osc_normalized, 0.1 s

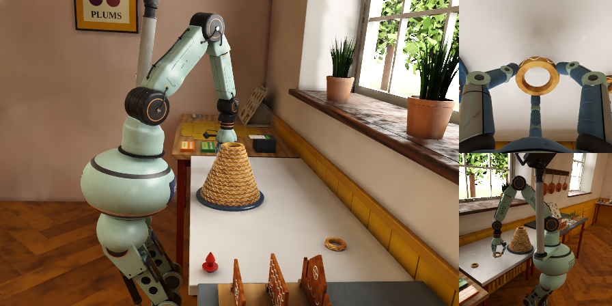R 288 268 856, -1 0 -100, 51 86 0, 66, tips 0 -38 147, 37 23 146, -36 21 146. Base. Camera 134 -1335 1359, 10 96 -28, 99 -9 5

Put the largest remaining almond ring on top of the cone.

[0.000, -0.091, 0.114, 0.000, 0.000, 0.000, 0.27, 0.000, 0.000, 0.000, 0.000, 0.000, 0.000, 0.000, 0.000, 0.000, 0.000, 0.000, 0.000]
